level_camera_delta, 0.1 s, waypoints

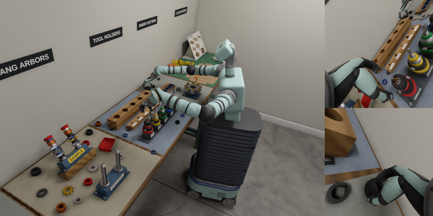R -81 975 1825, 0 100 0, -100 0 -4, 42, tips 13 11 105, 21 66 105, 5 66 105. L -52 798 1155, 1 100 0, 74 -1 -67, 63, tips 13 -2 104, 20 -76 106, 6 -77 105. Base. Camera 1002, 3 55 84, 100 -6 0

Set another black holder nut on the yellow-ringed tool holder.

R530430490500500500486t501521496i499489498m500488497 L470490440499470501501t500501500i500499500m500500500 B500500500
